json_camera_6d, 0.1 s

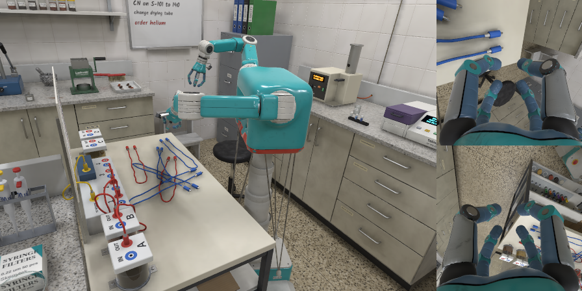R -138 -364 1649, -33 86 39, 9 44 -89, 34, tips 0 -24 124, 24 0 123, 0 24 123, -24 0 123. L -245 -107 1416, -39 45 80, -88 -45 -18, 35, tips 0 24 123, 23 0 123, 0 -24 123, -24 0 124. Base. Camera 649, 4 -90 -44
{"right": {"position": [-0.138, -0.364, 1.649], "rotation": [0.940, 0.260, 0.221, 0.089, 0.439, -0.894], "gripper": 0.034, "thumb": [0.000, -0.024, 0.124], "index": [0.024, 0.000, 0.123], "middle": [0.000, 0.024, 0.123], "ring": [-0.024, 0.000, 0.123]}, "left": {"position": [-0.245, -0.107, 1.416], "rotation": [-0.281, 0.774, -0.568, -0.877, -0.447, -0.177], "gripper": 0.035, "thumb": [0.000, 0.024, 0.123], "index": [0.023, 0.000, 0.123], "middle": [0.000, -0.024, 0.123], "ring": [-0.024, 0.000, 0.124]}, "base": [0.000, 0.000, 0.000]}

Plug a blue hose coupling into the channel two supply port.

{"right": {"position": [-0.138, -0.364, 1.649], "rotation": [0.940, 0.259, 0.221, 0.089, 0.439, -0.894], "gripper": 0.034, "thumb": [0.000, -0.024, 0.124], "index": [0.024, 0.000, 0.124], "middle": [0.000, 0.024, 0.123], "ring": [-0.024, 0.000, 0.124]}, "left": {"position": [-0.250, -0.093, 1.446], "rotation": [-0.299, 0.775, -0.557, -0.873, -0.458, -0.169], "gripper": 0.034, "thumb": [0.000, 0.024, 0.124], "index": [0.023, 0.000, 0.123], "middle": [0.000, -0.024, 0.124], "ring": [-0.024, 0.000, 0.124]}, "base": [0.000, 0.000, 0.000]}
